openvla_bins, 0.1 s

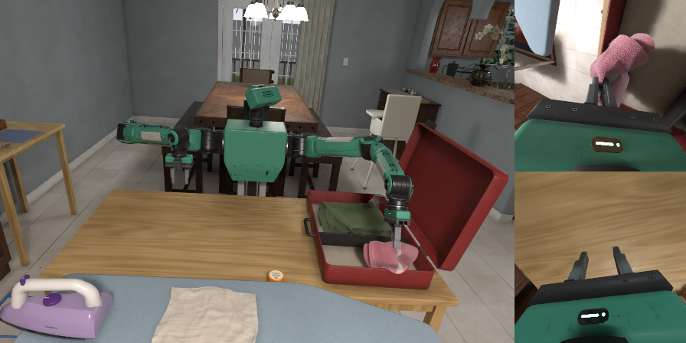R -343 41 1466, -6 91 40, 100 5 3, 48. L 485 255 1156, -7 100 -4, 1 4 100, 8. Base. Camera 1633, 6 -91 -41

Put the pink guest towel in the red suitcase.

128 128 128 128 128 128 112 128 132 138 128 128 128 11 128 128 128
